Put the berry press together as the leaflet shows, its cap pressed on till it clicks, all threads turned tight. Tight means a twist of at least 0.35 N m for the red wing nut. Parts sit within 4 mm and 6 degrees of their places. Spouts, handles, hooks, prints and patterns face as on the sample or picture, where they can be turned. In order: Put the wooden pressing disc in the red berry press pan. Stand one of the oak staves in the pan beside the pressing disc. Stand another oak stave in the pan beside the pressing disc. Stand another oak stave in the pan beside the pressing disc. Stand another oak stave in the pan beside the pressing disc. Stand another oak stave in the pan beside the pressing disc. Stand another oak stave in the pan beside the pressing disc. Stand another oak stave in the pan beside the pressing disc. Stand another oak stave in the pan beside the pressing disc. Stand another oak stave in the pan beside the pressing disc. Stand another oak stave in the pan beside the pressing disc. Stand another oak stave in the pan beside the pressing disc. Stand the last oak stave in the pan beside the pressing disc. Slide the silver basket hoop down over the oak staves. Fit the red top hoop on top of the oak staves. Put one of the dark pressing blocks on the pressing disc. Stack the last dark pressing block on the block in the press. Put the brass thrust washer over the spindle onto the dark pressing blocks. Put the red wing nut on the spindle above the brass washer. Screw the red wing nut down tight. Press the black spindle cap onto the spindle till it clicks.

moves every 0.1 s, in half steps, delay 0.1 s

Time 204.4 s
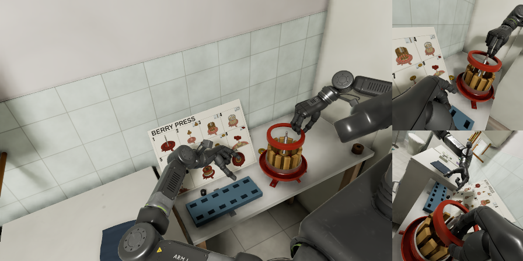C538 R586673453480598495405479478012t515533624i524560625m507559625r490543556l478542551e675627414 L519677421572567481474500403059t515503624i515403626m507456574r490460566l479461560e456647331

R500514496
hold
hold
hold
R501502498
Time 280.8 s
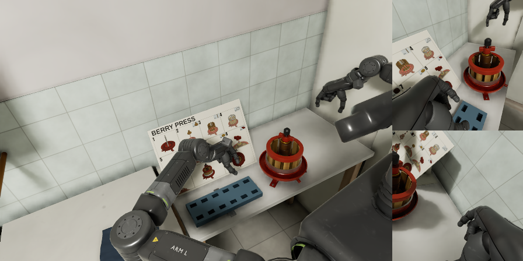C538 R621664481500600500420500560048t515504624i515590626m506544574r490540566l479539560e684622404 L519676420548587487474500403023t515480624i515426625m506457574r490460566l479461559e454636333

hold
hold
hold
hold
hold
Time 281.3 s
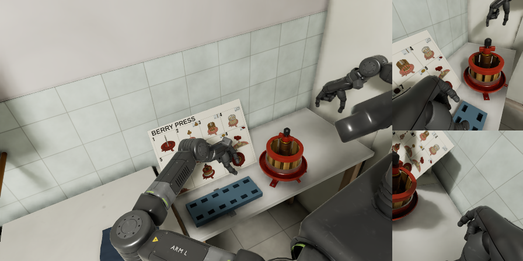C538 R620664481500600500420500560048t515504624i515590626m506544574r490540566l479539560e684622404 L519676420548587487474500404023t515480624i515426625m506457574r490460566l479461559e454636333

done
